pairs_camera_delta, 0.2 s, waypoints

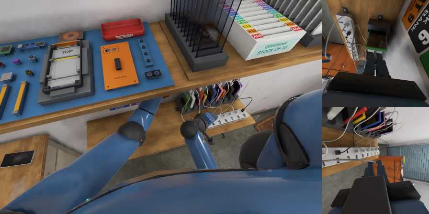R 270 53 722, 69 -17 70, 46 -64 -62, 15. L 129 -98 784, 46 33 82, -27 -83 49, 11. Base. Camera 839, 0 -52 -86

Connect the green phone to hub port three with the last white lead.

R: position x=+1 y=+0 z=-1 rotation rx=+0.1 ry=+0.1 rz=+0.0 grip=-15 | L: position x=+6 y=+8 z=+16 rotation rx=+0.1 ry=+0.1 rz=-0.4 grip=-11 | base forward=+0 left=+0 turn_left=+0.0
